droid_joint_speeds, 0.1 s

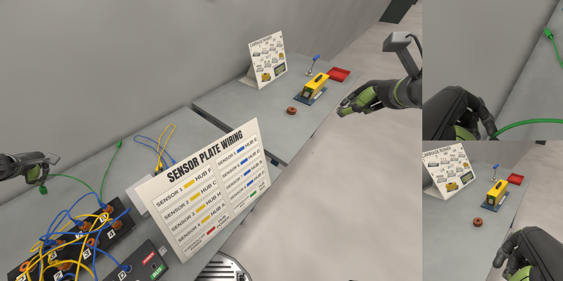R joints 38 61 -2 122 55 -100 75, 467 -356 342, 30 36 -88, 77 -64 0, 11, tips 18 29 107, 17 66 108, 7 44 74, -10 40 66, -21 39 59. L joints 6 112 -38 119 45 -44 73, 357 536 153, -10 22 -97, -91 -40 0, 0, tips 18 -35 106, 20 -51 108, 7 -44 65, -10 -42 58, -21 -41 53. Torso joints 453. Base. Head 0 48. Camera 100 0 620, 67 0 -74, 0 -100 0

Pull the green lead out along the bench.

[0.00, 0.00, 0.01, 0.00, 0.00, 0.00, 0.00, 0.88, 0.000, 0.000, 0.000, 0.000, 0.000, 0.000, 0.000, 0.000, 0.000, 0.000, 0.000, 0.000, 0.000, 0.000, 0.000, 0.20, 0.22, -0.64, -0.34, 0.01, 0.50, 0.14, 1.00, 0.000, 0.000, 0.000, 0.000, 0.000, 0.000, -0.010, 0.000, 0.001, -0.009, 0.000, 0.003, 0.000, 0.000, 0.000, 0.000, 0.000, 0.000, 0.00, 0.00, 0.00]
